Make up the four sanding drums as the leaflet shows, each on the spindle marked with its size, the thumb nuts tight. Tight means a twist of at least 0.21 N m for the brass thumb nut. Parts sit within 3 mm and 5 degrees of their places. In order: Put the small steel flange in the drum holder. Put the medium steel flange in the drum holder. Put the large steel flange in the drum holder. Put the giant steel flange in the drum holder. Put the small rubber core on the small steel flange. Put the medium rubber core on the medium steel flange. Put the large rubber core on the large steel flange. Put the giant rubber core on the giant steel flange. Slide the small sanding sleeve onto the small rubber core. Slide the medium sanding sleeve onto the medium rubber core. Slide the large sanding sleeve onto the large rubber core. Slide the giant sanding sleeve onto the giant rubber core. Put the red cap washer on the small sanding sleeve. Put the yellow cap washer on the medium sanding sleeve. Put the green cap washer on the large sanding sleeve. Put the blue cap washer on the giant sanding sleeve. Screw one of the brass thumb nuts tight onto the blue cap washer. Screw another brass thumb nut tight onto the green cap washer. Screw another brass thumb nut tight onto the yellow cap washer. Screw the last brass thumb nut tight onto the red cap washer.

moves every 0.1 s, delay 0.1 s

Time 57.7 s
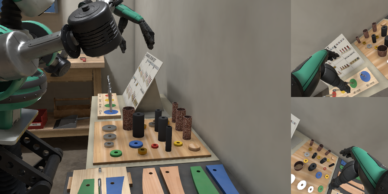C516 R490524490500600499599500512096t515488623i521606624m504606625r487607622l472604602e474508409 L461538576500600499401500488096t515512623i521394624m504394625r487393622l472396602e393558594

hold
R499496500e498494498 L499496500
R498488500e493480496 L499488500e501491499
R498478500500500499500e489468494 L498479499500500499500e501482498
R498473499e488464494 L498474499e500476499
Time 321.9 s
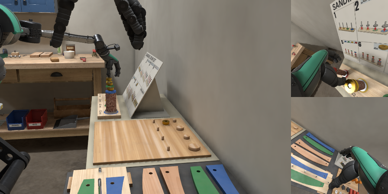C516 R483510358499600500599501512096t515488623i521606624m504606625r487607622l472604602e400508315 L457580634500600500454500411057t512486624i524413625m507413625r490460566l478461559e371518569

L511499492t504505500
L507500489t503507500
L503501486t503509500
L496501487t501509500
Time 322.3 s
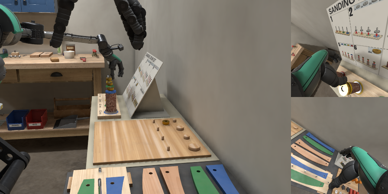C516 R483510358499600500599501512096t515488623i521606624m504606625r487607622l472604602e400508315 L461580630500600500454500411058t517486624i524413625m507413625r490460566l478461559e374519569

L490501488t499511500
L486500493t497511500
L483500498t495510499
L483501505t493507499
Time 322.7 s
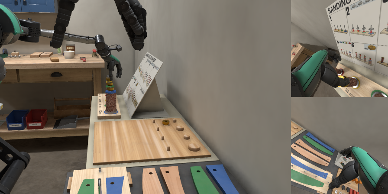C516 R483510357499600500599501512096t515488623i521606624m504606625r487607622l472604602e400508315 L458580626500600500454500411066t521495625i524413625m507413625r490460566l478461559e370517569

L485501510t491503499
L490500514t491499500
L495500516t491495500
L502500516t493492500
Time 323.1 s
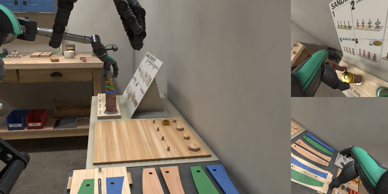C516 R483510357499600500599501512096t515488623i521606624m504606625r487607622l472604602e400508315 L453580629500600500455500411076t514504624i524413625m507413625r490460566l478461559e367515569

L509500513t498490500
L513500507t502492500
L515499501t504493501
L514499495t507495501
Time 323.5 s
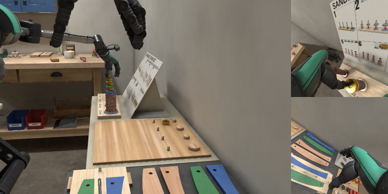C516 R483510358499600500599501512096t515488623i521606624m504606625r487607622l472604602e400508315 L456580634500600500454500411066t507495623i524413625m507413625r490460566l478461559e371518569

L513499491t509498501
L509500486t510502501
L505500484t510506501
L497501485t508510501
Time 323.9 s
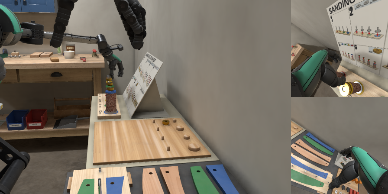C516 R483510358499600499599501512096t515488623i521606624m504606625r487607622l472604602e400508315 L461580631500600500454500411056t514485624i524413625m507413625r490460566l478461559e374519569

L490501488t504512500
L486501494t500509500
L484500499t497507500
L485501504t495505500
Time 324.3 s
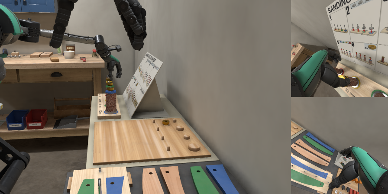C516 R483510357499600500599501512096t515488623i521606624m504606625r487607622l472604602e400508315 L458580626500600500454500411068t523496625i524413625m507413625r490460566l478461559e370517569

L487500509t493501500
L491500513t492498500
L495500516t491493500
L502500516t491489500
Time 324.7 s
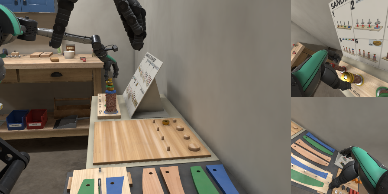C516 R483510357499600500599501512096t515488623i521606624m504606625r487607622l472604602e400508315 L454581629500600500454500411078t519506624i524413625m507413625r490460566l478461559e367515569

L509499514t495486500
L514500508t500488500
L516499502t504491501
L515499495t505495501
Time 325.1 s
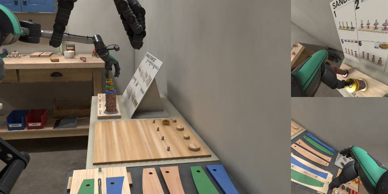C516 R483510358499600499599501512096t515488623i521606624m504606625r487607622l472604602e400508315 L456581634500600500454500411064t508492623i524413625m507413625r490460566l478461559e371518569

L513499490t507499501
L509500487t508503501
L504500485t508507501
L498501486t506510500
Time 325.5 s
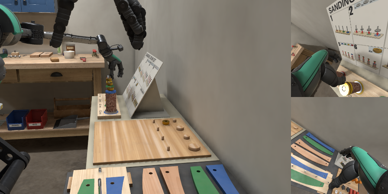C516 R483510358499600500599501512096t515488623i521606624m504606625r487607622l472604602e400508315 L461580631500600500454500411055t514483624i524413625m507413625r490460566l478461559e374519569

L492501488t503513500
L487501493t499513500
L483501498t496512500
L486500500t493509499
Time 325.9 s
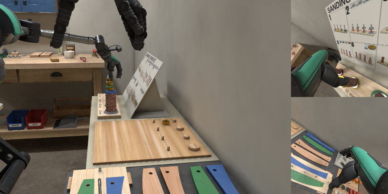C516 R483510357499600500599501512096t515488623i521606624m504606625r487607622l472604602e400508315 L459581626500600500454500411063t522491625i524413625m507413625r490460566l478461559e370517569

L492500502
L497500502t491501499
Lt494497500
Lt494495500
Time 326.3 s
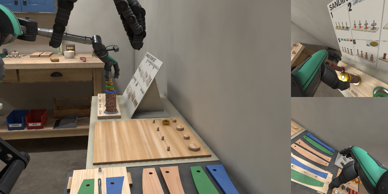C516 R483510357499600500599501512096t515488623i521606624m504606625r487607622l472604602e400508315 L455581626500600500454500411073t517502624i524413625m507413625r490460566l478461559e368515570

L496500504t494494500
L492500509t495493500
L492500514t495492500
L497500516t496491500
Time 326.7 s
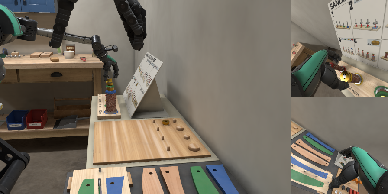C516 R483510357499600500599501512096t515488623i521606624m504606625r487607622l472604602e400508315 L454581628500600500455500411072t513501624i524413625m507413625r490460566l478461559e367515569

L504500515t500491501
L510499512t502492501
L513499506t504494501
L515499501t505497500
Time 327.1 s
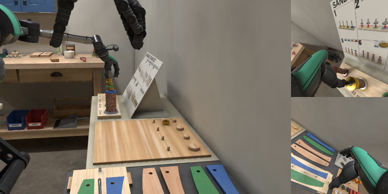C516 R483510358499600500599501512096t515488623i521606624m504606625r487607622l472604602e400508315 L455581634500600500454500411063t509491624i524413625m507413625r490460566l478461559e370517570

L514499495t506500500
L512500491t507503500
L508500488t505506500
L504501485t506508501
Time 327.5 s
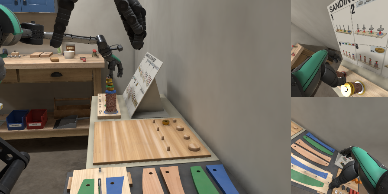C516 R483510358499600500599501512096t515488623i521606624m504606625r487607622l472604602e400508315 L460581632500600500454500411057t513486624i524413625m507413625r490460566l478461559e374520569

L497501485t504510500
L490501488t501512500
L486500494t498509500
L484500498t496502500i500502500m500501500
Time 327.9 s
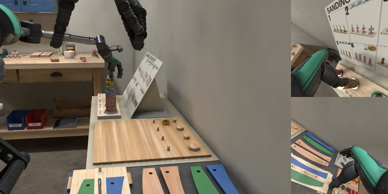C516 R483510357499600500599501512096t515488623i521606624m504606625r487607622l472604602e400508315 L460581627500600500454500411064t521492624i524413625m507413625r490460566l478461559e372518569

L484500498500494500500t494491500i500507500m500507500
L486500495500486500500t493500500i500513500m500512500
L489499493500481500500i500512500m500512500
L492499492500480500500t495497500i500499500m500498500
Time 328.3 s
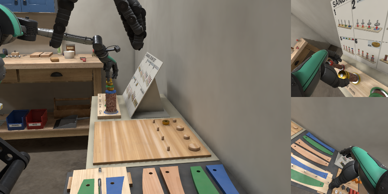C516 R483510357499600500599501512096t515488623i521606624m504606625r487607622l472604602e400508315 L454581625500600500466500406057t518495625i524423625m507422625r490460566l478461559e367515570

L496500491500480500500t499488500i500499500m500499500r500500498l500499499
L498500490500480500500t499500500r500500499l501500499
L499499493500486500500t500499500i500505500m500505500r500500501l501500500
L499499497500493501500t500497499m500505500r500500501
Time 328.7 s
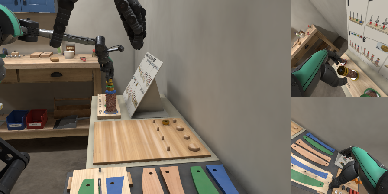C516 R483510358499600500599501512096t515488623i521606624m504606625r487607622l472604602e400508315 L452581621501600500493500400053t515491625i524423625m507422625r490460565l479461559e369516570

Lt500489499m500504500l500500501
L500500500t500489500
Lt500496500i500503500m500503500
Lt501492499i499506499m499506499r500500497l500500498
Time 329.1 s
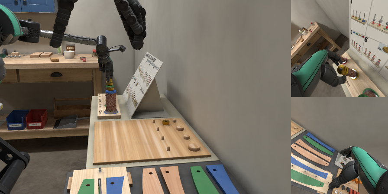C516 R483510358499600500599501512096t515488623i521606624m504606625r487607622l472604602e400508315 L452581621500600500497500400039t515481624i524427625m507427625r490460566l479461560e370517569

Lt500497500i500503500m500503500r500500501l501500500
L499501500t500496500r500500501l500500501
Lt500497501i501503501m500504501l500500501
Lt500496500i500504500
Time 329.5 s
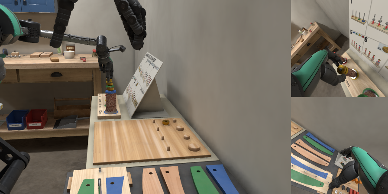C516 R483510358499600500599501512096t515488623i521606624m504606625r487607622l472604602e400508315 L452581621500600500496500400031t515477624i524431625m506431625r490460566l479461560e370517569

Lt500501500i500505500m500505500
Li500506500m500506500
L500500500500502500500t500494499i500502500m500503499
L500500499500506500500t501480496i499507498m500507497r500500497l500500498
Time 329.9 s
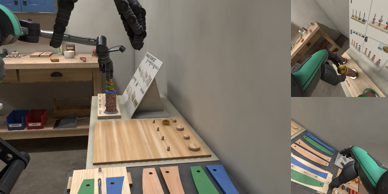C516 R483510358499600500599501512096t515488623i521606624m504606625r487607622l472604602e400508315 L452581621500600500496500400027t515478624i524436626m506436626r490460566l479461560e370517569

L500500498500511500500t502469490i498511495m499511494l501500497
L500500499500514500500t503468488i498514494m499514493r500500497
L500500500500516500500t502468488i497516494m499516493r500500497l501499497
L500500501500517500500r500500497
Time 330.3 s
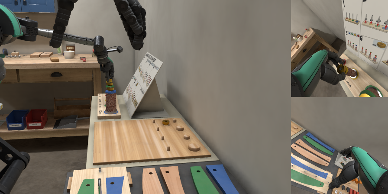C516 R483510357499600500599501512096t515488623i521606624m504606625r487607622l472604602e400508315 L452581620500600500483500401023t516473624i524435625m506436625r490460563l479461557e368515570

L500500501500517500500t502470489r500500497l500500498
L499500500499517500500r500500497l500500498
L499500500499518500500
L500500500500518500500r500499497l500499498
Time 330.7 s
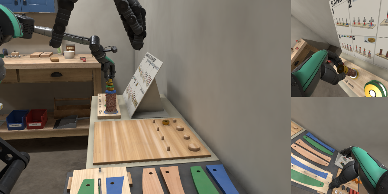C516 R483510357499600500599501512096t515488623i521606624m504606625r487607622l472604602e400508315 L452581620500600500457500410023t516473624i524435625m505436625r490460560l479460554e364512569

L499500500500517500500
L500500500500517499500e493499500
L499501500500517500500r499499499l500499499
L499501499499517500500
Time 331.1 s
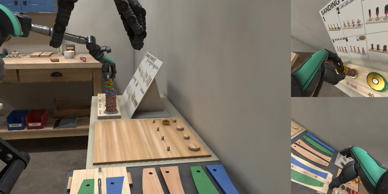C516 R483510357499600500599501512096t515488623i521606624m504606625r487607622l472604602e400508315 L452581621500600500436500423023t516474624i523435625m505436625r490459557l479459552e361510569

L499501499499517500500
L500501499499517500500t501470489r500499499l500499499
L499501499500517500500
L499501499500517500500
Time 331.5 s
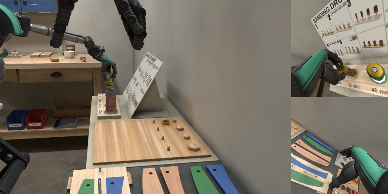C516 R483510358499600500599501512096t515488623i521606624m504606625r487607622l472604602e400508315 L452581621500600500420500440023t516473624i523435625m505436625r490458556l478458551e360510569

L499501499500518500500
L500501499499518500500
L500501499499517500500
L499501499500517501500
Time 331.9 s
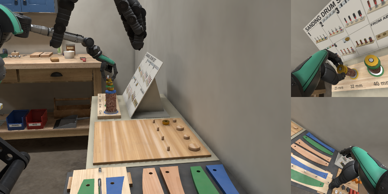C516 R483510358499600500599501512096t515488623i521606624m504606625r487607622l472604602e400508315 L452581621500600500408500461023t516473624i523435625m505436625r490458556l478458551e360511569

L499501499500518501500
L500500498500518500500
L500500498500518500500
L500500498500518500500
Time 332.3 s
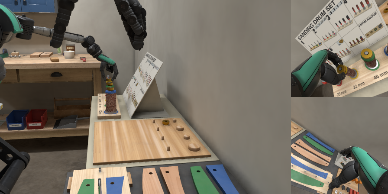C516 R483510358499600500599501512096t515488623i521606624m504606625r487607622l472604602e400508315 L452581621500600501401500485023t516473624i523435625m505436625r490458556l478458551e363513569

L500500498499518500500
L500500499499517500500
L500500498500517500500t500470489r500499500
L500499498500518500500
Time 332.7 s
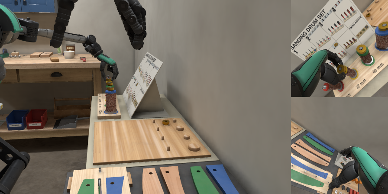C516 R483510358499600500599501512096t515488623i521606624m504606625r487607622l472604602e400508315 L452581621500600500400500509023t516473624i523435625m505436625r490458556l478458551e368516570

L500499498500516501500
L500499499500511501500
L500499499500507500500
L499499499500506500500
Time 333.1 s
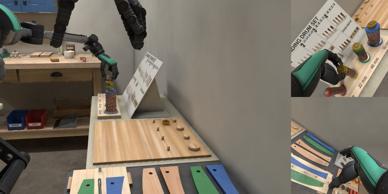C516 R483510358499600499599501512096t515488623i521606624m504606625r487607622l472604602e400508315 L452581621500600500404500527023t517474624i523435625m505436625r490457556l478458551e375519569

L500499498500506501500
L500499498500506501500t498469489
L500499498500505500500
hold
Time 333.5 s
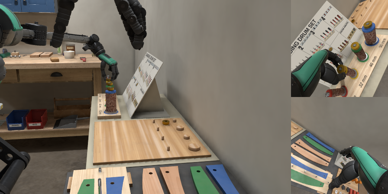C516 R483510358499600500599501512096t515488623i521606624m504606625r487607622l472604602e400508315 L452581621500600500406500533023t517474624i523435625m505436625r490457556l478458551e378520569

hold
L500499499500506501500t497469488m501514494
L500498499500511500500
L500498498499509500500
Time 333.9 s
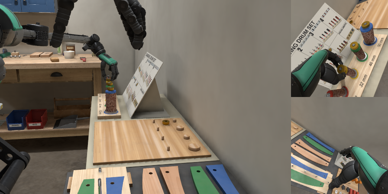C516 R483510358499600500599501512096t515488623i521606624m504606625r487607622l472604602e400508315 L452581621500600500408500540023t517474624i523435625m505436625r490457556l478458551e380521568

hold
Lt495469488
hold
L499499499501501500500
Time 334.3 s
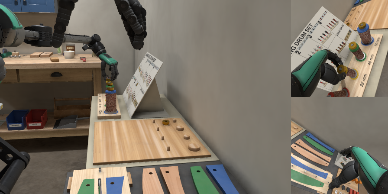C516 R483510358499600499599501512096t515488623i521606624m504606625r487607622l472604602e400508315 L452581620500600500410500544023t517474624i523435625m506436625r490457556l478458551e385522567

L500498500501506500500
L500498500500510500500
L500498499500508500500
L500498498500504501500
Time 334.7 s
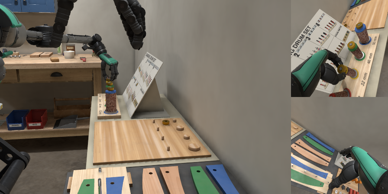C516 R483510358499600500599501512096t515488623i521606624m504606625r487607622l472604602e400508315 L452582621501600500414501551023t514474624i523435625m506437625r490457556l478458551e391523566

hold
hold
L499498499500500500500
hold
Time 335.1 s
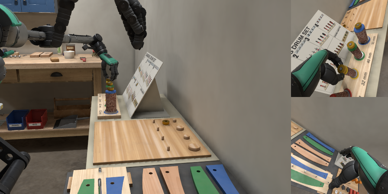C516 R483510358499600499599501512096t515488623i521606624m504606625r487607622l472604602e400508315 L452582621500600500415500553022t512473624i523435625m506437625r490457556l478458551e394523565

Lt502470489i498517494
hold
Lt502474491i499515495m500511495
L499498498500500500500t500489497i500506498m500505498
L499498498500498500500t500501500i500499500m500499500
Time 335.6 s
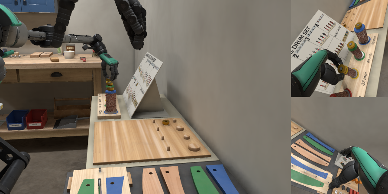C516 R483510358499600499599501512096t515488623i521606624m504606625r487607622l472604602e400508315 L453582621500600500415500552022t512474624i524435625m506437625r490457556l478458551e395523564

L498498498500497500500
L498498498500497500500t500501500i499498500m500498500
L499499499500496500500t500501500i500498500m500498500
L500500499500496500500t501503500i500496500m500496500
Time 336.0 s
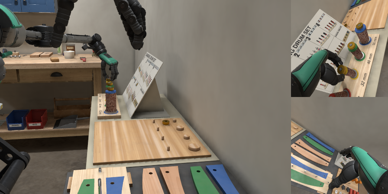C516 R483510358499600500599501512096t515488623i521606624m504606625r487607622l472604602e400508315 L452581620500600500413500549028t511476624i523433625m506434626r490457556l478458551e389523566

Lt502508500i500491500m500489499r500500503l500500503
L500500500500499500500t503507500i500493500m500491500r500502506l500501504
Lt503503500m500495500r500501504l501503506
Lr500502506l501502503
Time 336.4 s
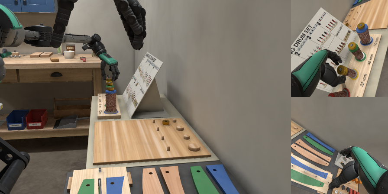C516 R483510358499600500599501512096t515488623i521606624m504606625r487607622l472604602e400508315 L452581620500600500411500546043t514483624i523425625m506424625r490458560l478458554e385522567

L499499500500499500500
L499500501500489500500t500499500r500502503l500500502
L499501501500476500500r500500502
L499501499500468500500
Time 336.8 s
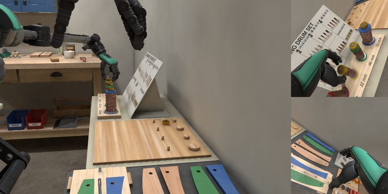C516 R483510358499600500599501512096t515488623i521606624m504606625r487607622l472604602e400508315 L452581621500600500407500537042t515482624i523424625m506425626r490460565l478460557e382522568

L499500499500462500500l500500501
L499500499500457499500
L500500500500457499500
L500500500500461499500
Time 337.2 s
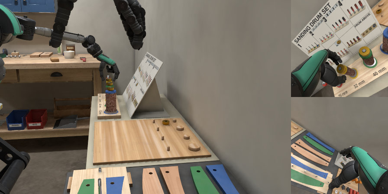C516 R483510358499600500599501512096t515488623i521606624m504606625r487607622l472604602e400508315 L452581620499600500401499483042t515482624i523424625m506425626r490460566l478460559e365514569

L501500500500465499500l501501501
L501499500500477499500
hold
hold
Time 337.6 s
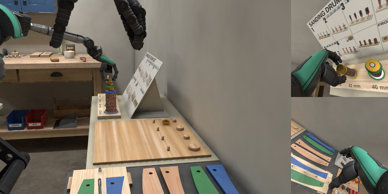C516 R483510357499600500599501512096t515488623i521606624m504606625r487607622l472604602e400508315 L452581620500600500415500447042t515482624i523424625m506425626r490459566l479461560e360509569

hold
Lt500497500i500503500m500503500
Lt500495500i500505500m500505500
Lm500505500
Li500501500m500502500
Lt501489498i500505499m500505498r500500498l500499498
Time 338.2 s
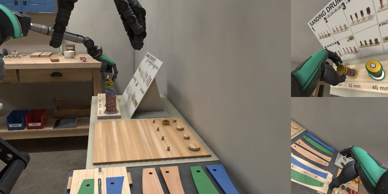C516 R483510358499600500599501512096t515488623i521606624m504606625r487607622l472604602e400508315 L452581620500600500416500446034t515478624i523429625m506429626r490459566l479461560e360509569

Lt500499500i500501500m500501500r500501500l500499500
Lt501494499i500504500m500504499r500500499l500500499
Lt501485496i499507499m500507498r500500497l500500498
L500500500t503473491i499513496m500513495
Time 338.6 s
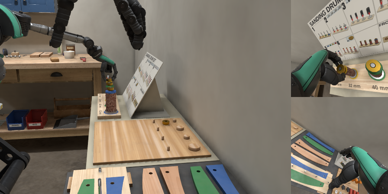C516 R483510358499600500599501512096t515488623i521606624m504606625r487607622l472604602e400508315 L452581620500600500416500446028t515475624i523431625m506432625r490460565l479460559e360509569

Lt503473490i499513496m500513495r500500497l501499497
Lt503471490i499514496m499514495r500500497
L500500500500504500500m499514495l501499498
L500500500500508500500t502472490r500500497l500500498
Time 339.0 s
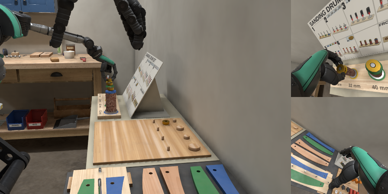C516 R483510358499600500599501512096t515488623i521606624m504606625r487607622l472604602e400508315 L452581620500600500416500446024t516473624i524434625m506434624r490460561l479460556e360509569

L500500500500513500500l500500498
L500500500500516500500r500499497l500500498
L501500499500517500500
L501500499500517500500l500499498
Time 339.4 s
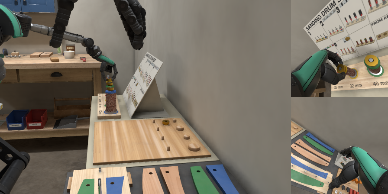C516 R483510358499600500599501512096t515488623i521606624m504606625r487607622l472604602e400508315 L452581621500600500408500460023t517472624i524434625m505435624r490460558l479460553e361510569

L501500499500517500500
L501500498500518500500t497473489r499499499
L501499498500518500500
L501499497500518500500
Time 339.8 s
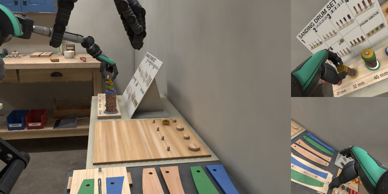C516 R483510358499600500599501512096t515488623i521606624m504606625r487607622l472604602e400508315 L452581621500600500402500482022t521472624i524433625m505436624r490459557l478459551e363512569

L501499497499514500500t493474490i498515495r500499499
L501499497499510500500
L501499497500507500500t491474490m501511496
L500499499500498500500
